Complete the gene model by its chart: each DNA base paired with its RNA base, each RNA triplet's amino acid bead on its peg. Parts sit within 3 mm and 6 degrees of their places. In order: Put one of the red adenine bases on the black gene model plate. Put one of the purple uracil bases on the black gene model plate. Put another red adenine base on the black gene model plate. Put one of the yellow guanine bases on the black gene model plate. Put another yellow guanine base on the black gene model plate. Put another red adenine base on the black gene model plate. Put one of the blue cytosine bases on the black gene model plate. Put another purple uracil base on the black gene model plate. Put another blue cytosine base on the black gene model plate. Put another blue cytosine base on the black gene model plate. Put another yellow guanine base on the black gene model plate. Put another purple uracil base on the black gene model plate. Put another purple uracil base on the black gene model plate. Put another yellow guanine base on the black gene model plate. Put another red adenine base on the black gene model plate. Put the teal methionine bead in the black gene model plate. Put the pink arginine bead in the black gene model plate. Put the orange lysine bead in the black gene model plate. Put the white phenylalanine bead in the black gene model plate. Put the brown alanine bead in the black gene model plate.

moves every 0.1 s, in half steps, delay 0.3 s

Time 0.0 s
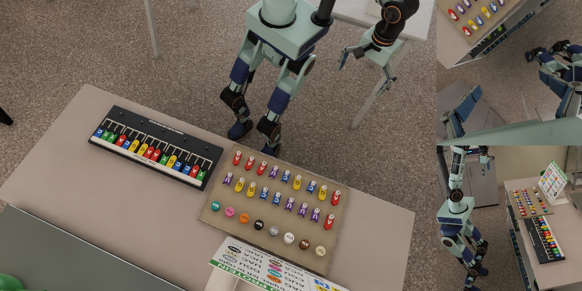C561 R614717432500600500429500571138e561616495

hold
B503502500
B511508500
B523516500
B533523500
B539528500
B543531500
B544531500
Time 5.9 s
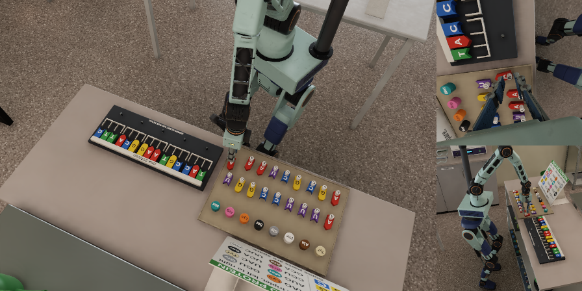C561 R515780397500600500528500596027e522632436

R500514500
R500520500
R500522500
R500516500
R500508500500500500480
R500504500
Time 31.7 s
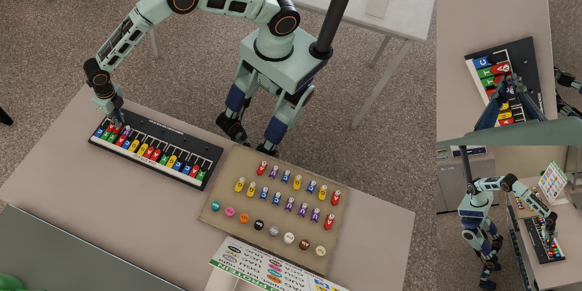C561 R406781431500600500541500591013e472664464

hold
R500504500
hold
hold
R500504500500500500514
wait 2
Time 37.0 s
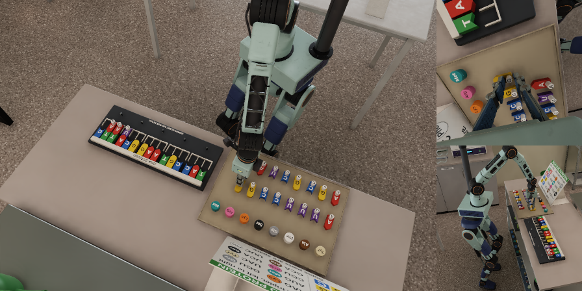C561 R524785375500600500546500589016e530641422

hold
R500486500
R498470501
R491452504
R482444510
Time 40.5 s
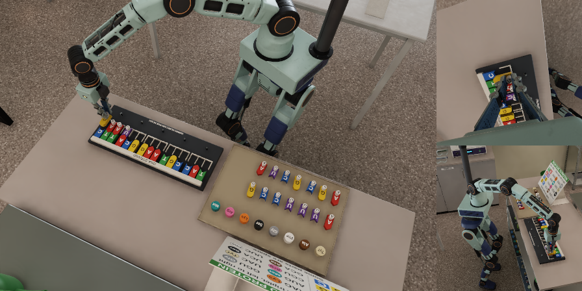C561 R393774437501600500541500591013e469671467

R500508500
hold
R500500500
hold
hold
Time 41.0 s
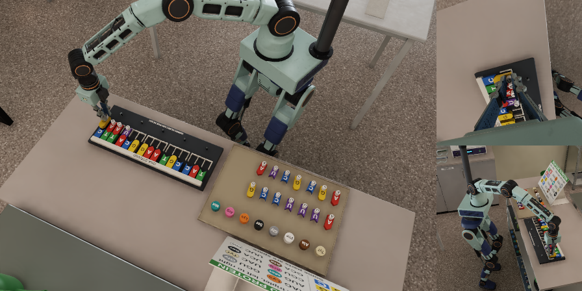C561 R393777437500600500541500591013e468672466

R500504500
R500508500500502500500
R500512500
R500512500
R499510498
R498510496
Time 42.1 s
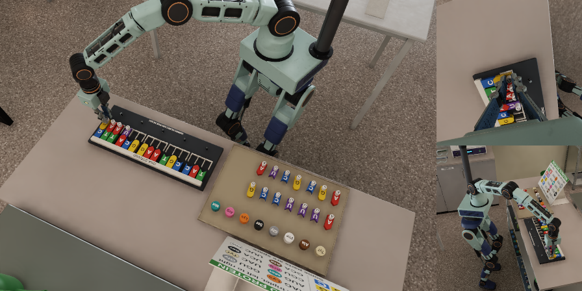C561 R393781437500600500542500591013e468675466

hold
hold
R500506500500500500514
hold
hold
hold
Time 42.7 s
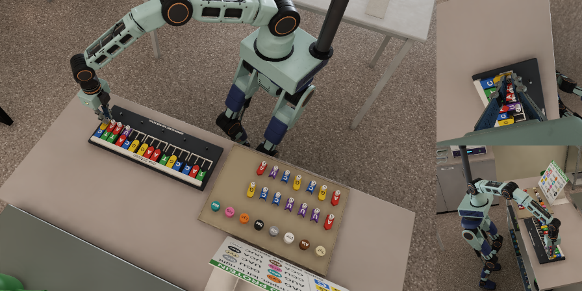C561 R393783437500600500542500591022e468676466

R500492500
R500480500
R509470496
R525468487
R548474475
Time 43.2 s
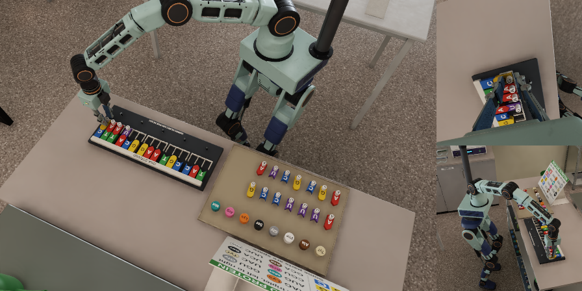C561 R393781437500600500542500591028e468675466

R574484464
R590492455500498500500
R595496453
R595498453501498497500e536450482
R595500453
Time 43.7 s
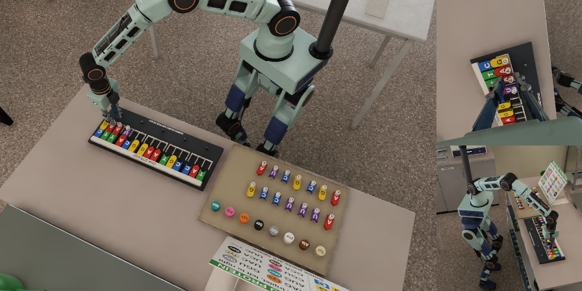C561 R409775429499600500541501591028e475658463

R597500452499498498500
R597500452
R595498453499498498500
R597500452501496497500
R597500452
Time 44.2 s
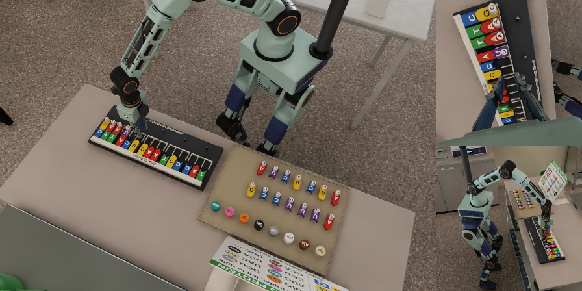C561 R435775417499600500540501592028e486646456

R597500452500498500500
R598500454500498500500
R597500452499496498500
R597500452e539486475
R595500453500498500500e538488473
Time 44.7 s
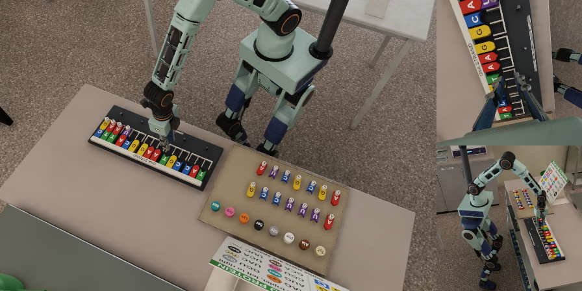C561 R464775403499600500537500593028e499638447

R595500453500496500500e543490468
R597498452
R595500453
R597500452499498498500
R598500454
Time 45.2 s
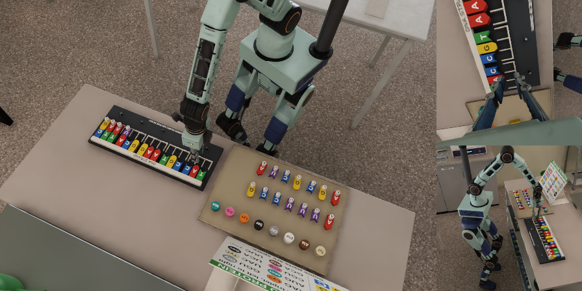C561 R488775392499600500535500594028e512635439

R597500452500498500500
R595500453500498500500
R595500453
R590500457e539508475
R576502463
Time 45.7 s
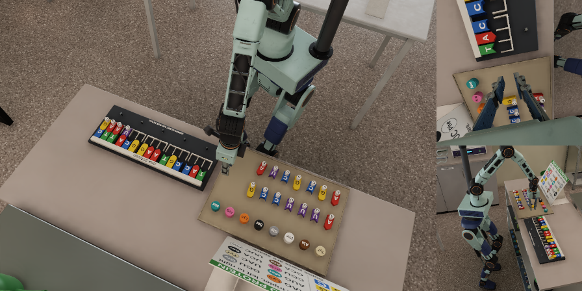C561 R515775379499600500533500594028e526634430

R554506473
R530514485
R512518493
R502516499
R500510500
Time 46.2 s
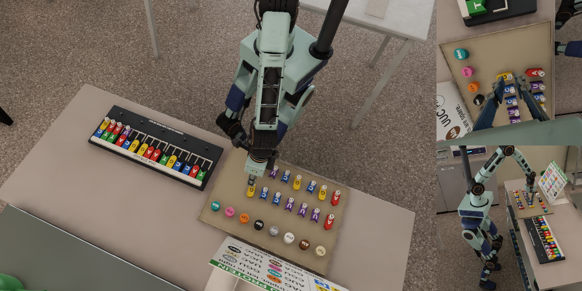C561 R533777371499600500533500594028e535637424

hold
R500502500
hold
hold
hold
R498508501500498500500
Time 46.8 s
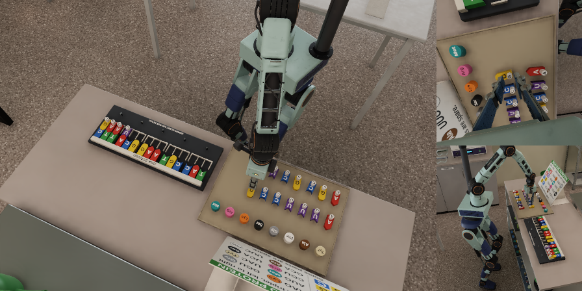C561 R533779370500600500533500594028e535638423

R498516501
R498524501
R500524500
R500518500
R500508500500500500480
R500504500
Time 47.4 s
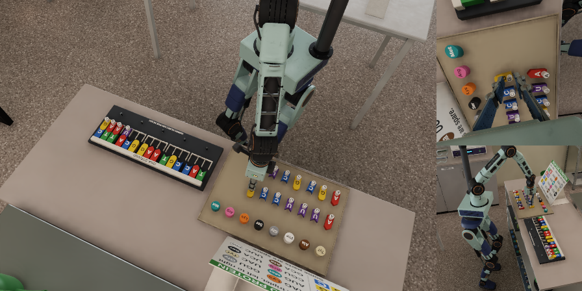C561 R533784371500600500533500595028e535641420

hold
R500502500
hold
hold
hold
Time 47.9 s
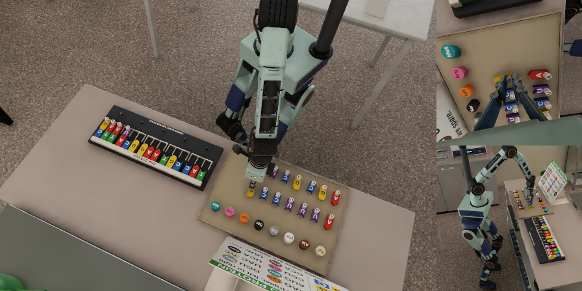C561 R533785371500600500533500595014e535642419

hold
R500486500
R500470500
R493452505
R481442511
R456450523
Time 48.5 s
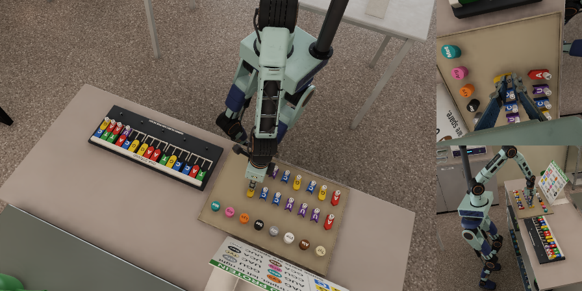C561 R533783370500600500533500595013e535640421

R434464533
R416482543502502499500
R405492547
R403500548500502500500e447496534
R403500548500502500500e447500534
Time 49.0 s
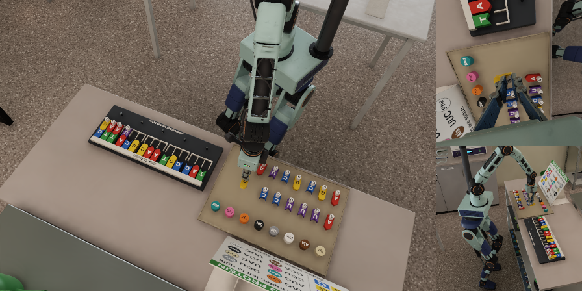C561 R519771378500600500533500594013e529632432

R401500549500502500500e451502532
R405500547501504502500e454502530
R405500547501504502500e455506528
R403500548
R403500548500502500500
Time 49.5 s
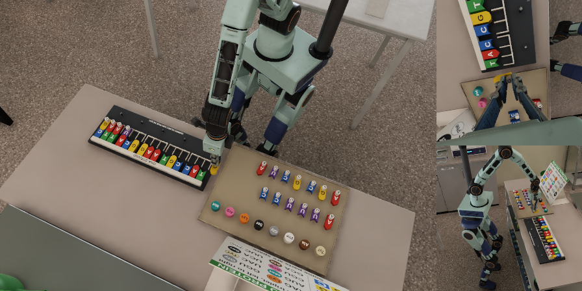C561 R495770389500600500535500594013e514632441

R403500548500504500500
R404500550501504502500
R406500549
R403500548501502502500
R403500548
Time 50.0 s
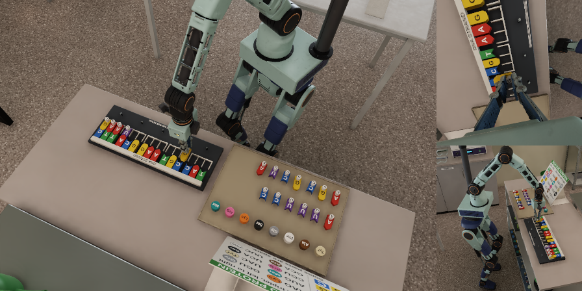C561 R468770402501600500538500593013e502635449

R401500549500504500500
R403502548
R407504547e453534533
R409506546499502503500
R425510539
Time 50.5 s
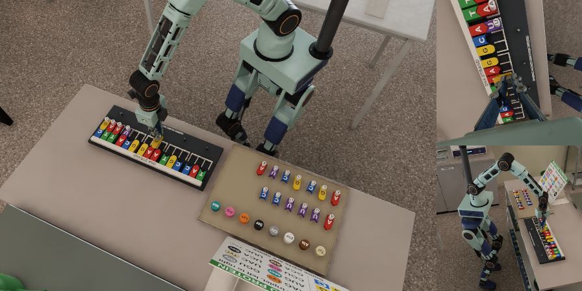C561 R438770416501600500540500592013e490642456

R448516527501502502500
R473518514
R493518503
R500516500
R501512497
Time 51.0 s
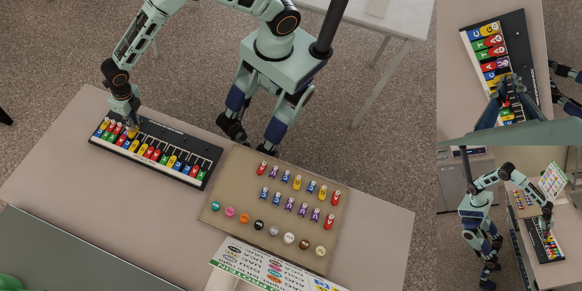C561 R421774425500600500541500591013e481651461

R499508498
R500504500
R500502500
hold
hold
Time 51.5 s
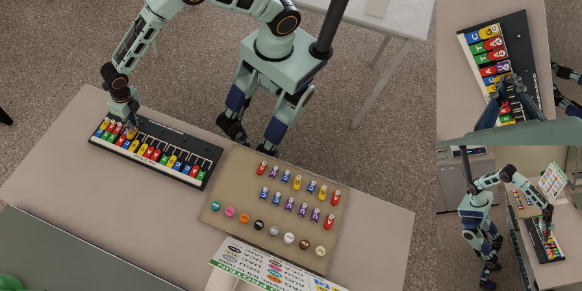C561 R421777425500600500541500591013e480652460

R501504502
R501508502
R501512502
R500512500
R499510498
R498510496
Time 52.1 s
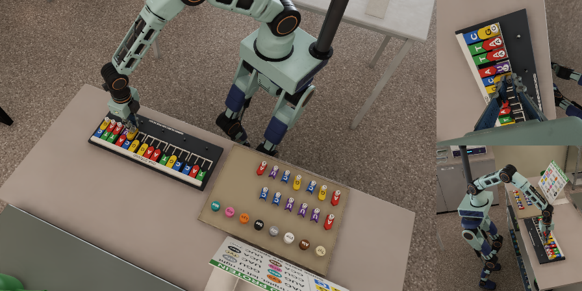C561 R421778425500600500541500591013e480653460

R499510498
R500510500
R500510500
R500508500
hold
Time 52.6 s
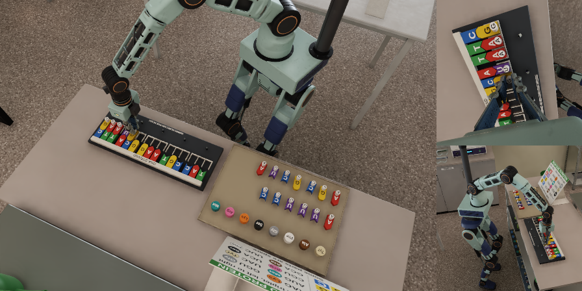C561 R421781424500600500541500591013e479655459

R500504500
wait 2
R500504500499500498514
hold
R500504500500500500500
hold
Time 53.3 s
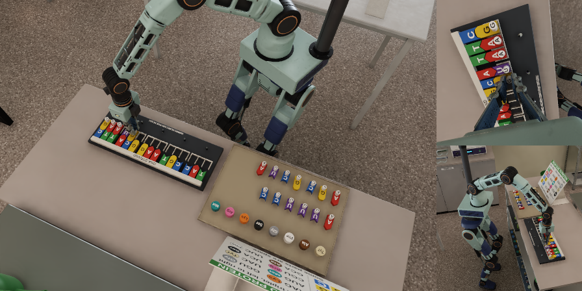C561 R421782424500600500541500591015e478655459

hold
hold
R500494500
R500480500
R508472499
R524472494
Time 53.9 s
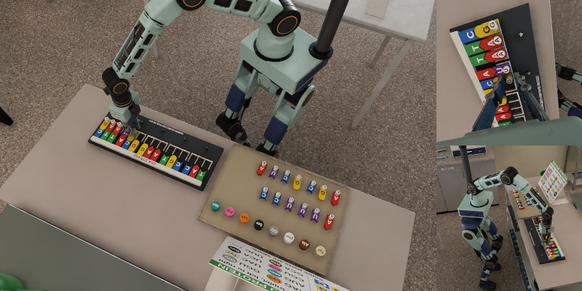C561 R421782424500600500541500591028e478655459

R548476486
R576484478500502500500
R595492472
R598498471
R599500473501502497500
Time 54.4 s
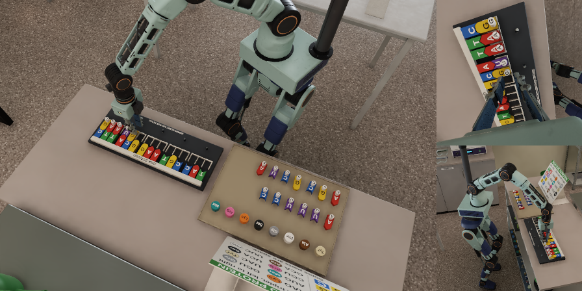C561 R431776422500600500542500591028e485646458

R603500471501504497500
R603498471e544470481
R601498472500502500500e542474482
R601500472500504500500
R600500470
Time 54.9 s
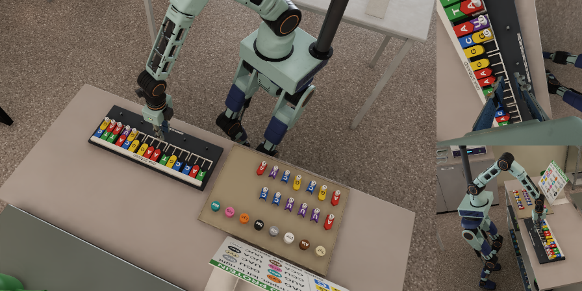C561 R456775415500600500544500590028e498636452

R600500470499502498500
R599500473499504498500
R603500471501504497500
R600500470
R601500472500502500500
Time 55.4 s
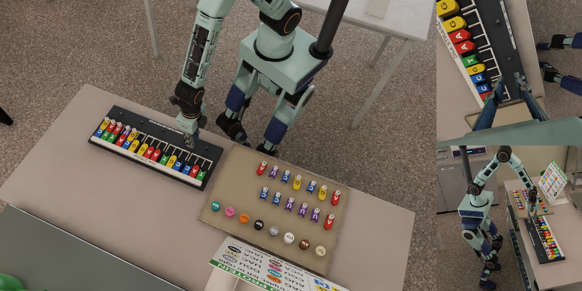C561 R484775408499600500546501589028e512630445

R599500473500504500500
R599500473
R603500471499502498500
R601500472499502498500
R600500470
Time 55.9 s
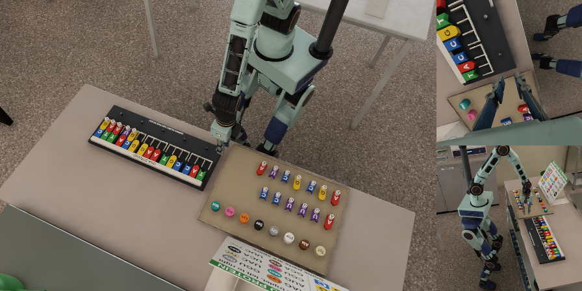C561 R512775400499600500549500587028e529628438

R593502473e546502485
R579502477e538504486
R555506485499502498500e525506487
R531512491e513510486
R512518497e503512486
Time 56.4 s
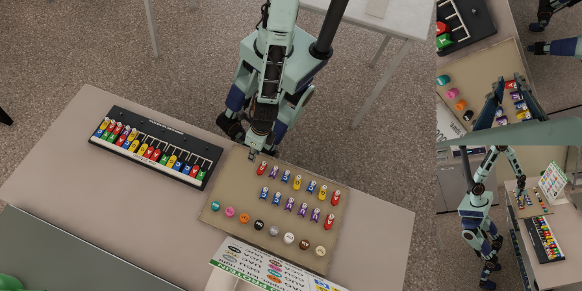C561 R540775393499600500550500587028e543628433

R502516499e497510488
R500510500e497506493
Re498502496
hold
hold
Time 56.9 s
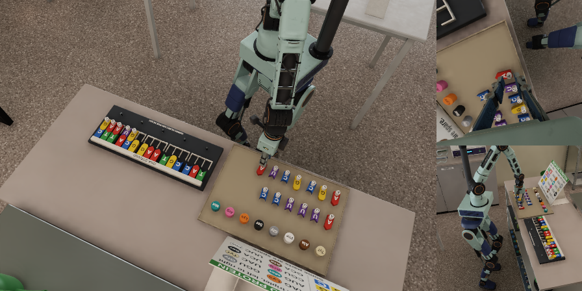C561 R545779392500600500551500586028e545630430

hold
R498508501
R498518501
R499524498
R500526500
R500518500
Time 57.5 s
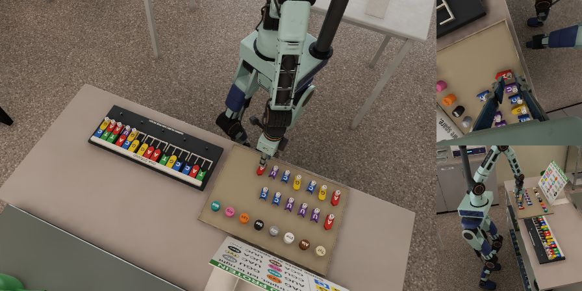C561 R544780392500600500551500586028e545631428

R500510500500498500480
hold
R500502500
hold
hold
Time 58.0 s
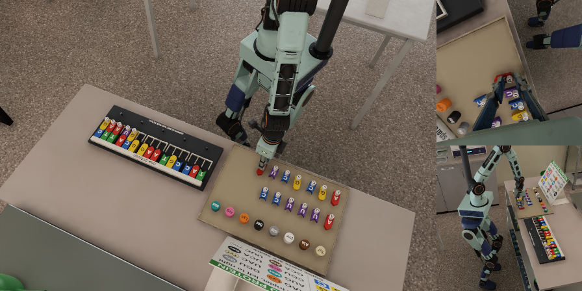C561 R544785392500600500550500587015e545634425

hold
hold
R500486500
R498470501
R492452501
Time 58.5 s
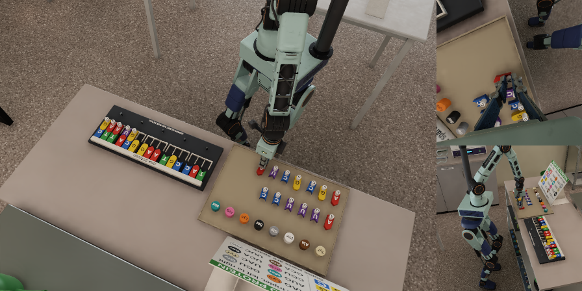C561 R544785392500600500550500587013e545634425

R478442505
R452448510
R426464516500498500500
R407482521
R396492521501498502500e440500523
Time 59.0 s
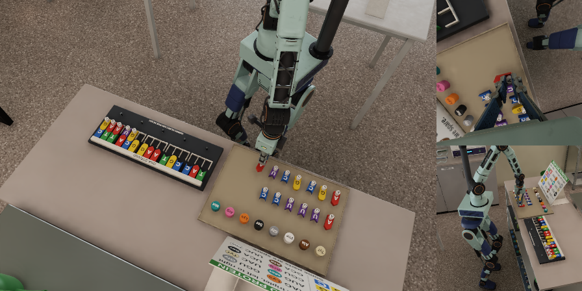C561 R539773393500600499550500587013e542626435

R393498520501496502500e440506517
R392500522
R397500523500496500500
R395500523
R392502522501496502500
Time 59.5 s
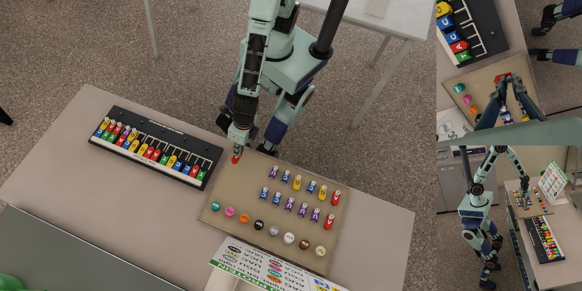C561 R511770398500600500547500588013e527626441

R396500521501496502500
R395500523501496502500
R394500522
R396504521500498500500
R400506521500496500500
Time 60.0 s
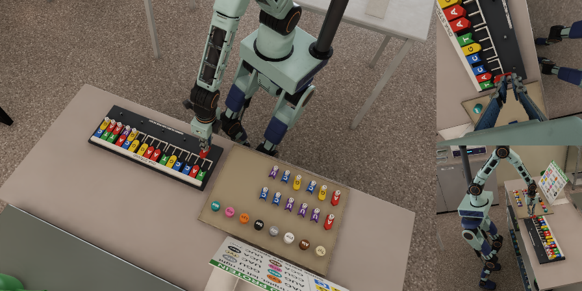C561 R482770403500600500544500590013e512630446

R418512518
R444516511499498503500
R472518506
R492518501
R500516500
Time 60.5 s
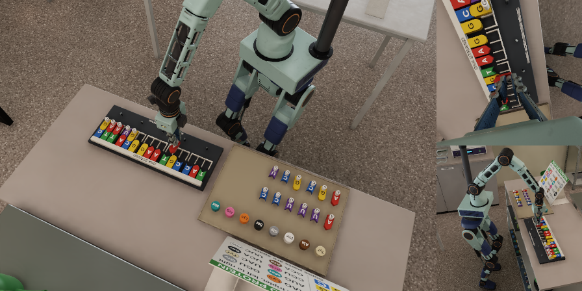C561 R460772408501600500542499591013e499637449

R500512500
R500508500
hold
R502502499
hold
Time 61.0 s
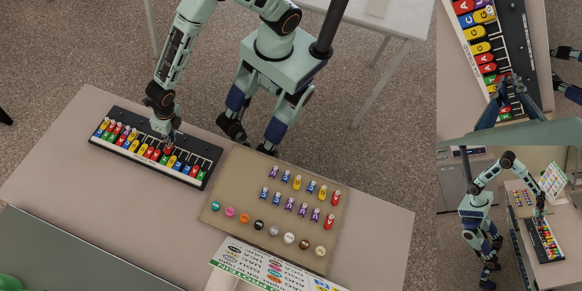C561 R458777408500600500541500591013e498639447

hold
hold
R501500502500498500500
R501502502
R501504502
R501506502
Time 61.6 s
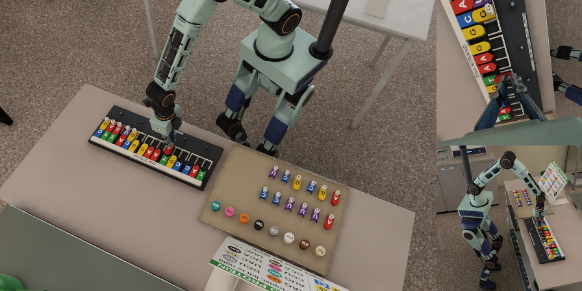C561 R458777408500600500541500591013e498639447

R500508500
R500510500
R499512498
R498510496
R498510496
